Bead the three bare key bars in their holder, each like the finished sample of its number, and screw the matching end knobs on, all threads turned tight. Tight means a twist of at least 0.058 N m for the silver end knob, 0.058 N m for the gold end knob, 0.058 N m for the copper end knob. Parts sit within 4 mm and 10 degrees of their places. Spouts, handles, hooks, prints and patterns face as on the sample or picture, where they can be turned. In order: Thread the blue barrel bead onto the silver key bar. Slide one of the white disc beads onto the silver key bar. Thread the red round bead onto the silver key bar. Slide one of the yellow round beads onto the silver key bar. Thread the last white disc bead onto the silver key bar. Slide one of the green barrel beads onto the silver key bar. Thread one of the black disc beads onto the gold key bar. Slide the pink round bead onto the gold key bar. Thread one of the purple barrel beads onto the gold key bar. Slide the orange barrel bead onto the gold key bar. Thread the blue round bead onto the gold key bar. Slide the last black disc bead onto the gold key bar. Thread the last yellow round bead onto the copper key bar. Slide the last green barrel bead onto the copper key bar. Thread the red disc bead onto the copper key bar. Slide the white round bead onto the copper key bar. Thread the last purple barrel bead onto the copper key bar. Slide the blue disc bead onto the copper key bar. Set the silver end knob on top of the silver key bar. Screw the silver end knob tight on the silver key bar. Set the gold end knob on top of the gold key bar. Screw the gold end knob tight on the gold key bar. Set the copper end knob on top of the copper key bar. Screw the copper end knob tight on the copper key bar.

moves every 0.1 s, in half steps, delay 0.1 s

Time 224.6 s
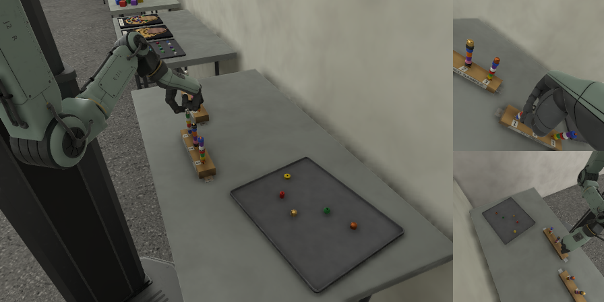C537 R471620463501600500596499527000t526548627i526561628m508554576r487551567e422576367

Rt499511491i503491493r500500501
Rt498504495i502499497m500500502r500499504
Rt496492500i499511502m500499506r500498509
Rt496484502i498519504m500499507r500499508
Rt497485503i498517504m500500507r500499507
Rt498492502i498508502m500500507r500499505
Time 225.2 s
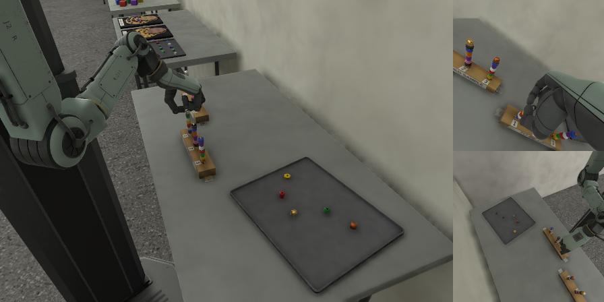C537 R471620463501600500596499527002t523541626i525572629m508553582r487549575e422576367

Rt499500500i499500501m500500506
Rt500503499i500497500
Rt500503499
Rt500503500i500498500
Ri500498500
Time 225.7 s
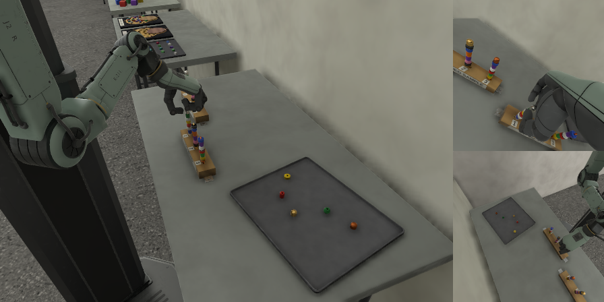C537 R471620463501600501596499527010t522536627i524577631m508553589r487548580e422576367

hold
Rt500501501i500498500
hold
Rt500501501
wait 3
R501498496500496500500
R504498488500484502500
